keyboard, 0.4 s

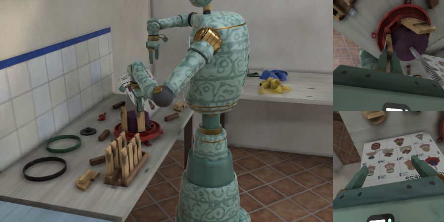R -87 493 2230, 0 100 0, -26 0 -97, 110. L -148 623 1708, 1 99 17, -33 -16 93, 10. Base. Camera 821, -1 35 94, 100 2 0

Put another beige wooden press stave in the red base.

L> a4 f4 s5 x10
